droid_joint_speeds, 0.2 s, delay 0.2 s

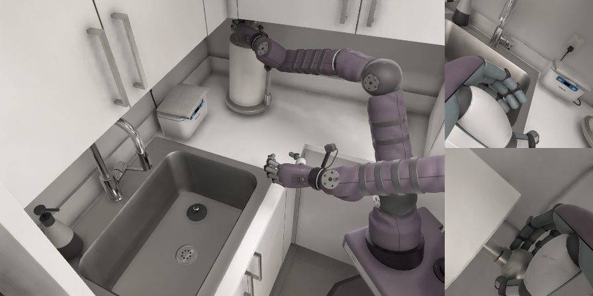R joints 104 1 35 90 -143 27 48, 216 -923 378, -55 -83 1, 83 -55 -1, 44, tips 22 14 140, 22 69 140, 4 76 141, -13 71 135, -27 68 121. L joints -97 39 -45 108 143 18 -56, 318 -418 182, -13 -91 -40, -99 15 0, 42, tips 15 -13 140, 21 -70 141, 4 -70 141, -13 -71 136, -28 -73 120. Torso joints 439. Camera 663 267 975, -16 -70 -70, -95 31 -9

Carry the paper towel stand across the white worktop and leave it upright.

[-0.08, 0.20, 0.00, -0.24, 0.05, -0.02, -0.19, 0.75, 0.000, 0.000, 0.000, 0.000, 0.000, 0.000, 0.000, 0.000, 0.000, 0.000, 0.000, 0.000, 0.000, 0.000, 0.000, 0.00, 0.00, 0.00, 0.00, 0.00, 0.00, 0.00, 0.63, 0.000, 0.000, 0.000, 0.000, 0.000, 0.000, 0.000, 0.000, 0.000, 0.000, 0.000, 0.000, 0.000, 0.000, 0.000, 0.000]
